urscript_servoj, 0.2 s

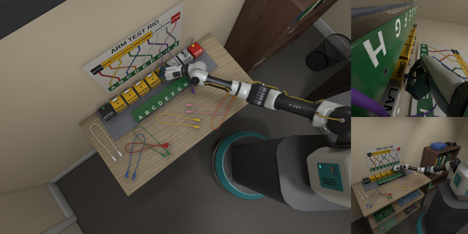R joints 40 30 48 55 -20 -99, 675 -567 65, 59 -64 -49, 78 62 13, 0, tips 15 36 106, 19 57 108, 6 45 63, -10 43 56, -22 42 51. Torso joints 312. Base. Camera 624 -89 1096, -1 -19 -98, -100 3 1
servoj([0.6965, 0.5288, 0.8397, 0.9681, -0.3531, -1.7254])
rq_move(255)
set_thumb([0.015, 0.036, 0.106])
set_index([0.019, 0.057, 0.108])
set_middle([0.006, 0.045, 0.063])
set_ring([-0.010, 0.043, 0.056])
set_little([-0.022, 0.042, 0.051])
set_torso([0.312])
set_base([0.000, 0.000, 0.0000])

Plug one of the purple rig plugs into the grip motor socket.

servoj([0.6747, 0.5278, 0.8743, 0.9223, -0.3586, -1.6706])
set_thumb([0.016, 0.039, 0.104])
set_index([0.019, 0.053, 0.106])
set_ring([-0.011, 0.044, 0.056])
set_base([0.000, 0.000, -0.0005])
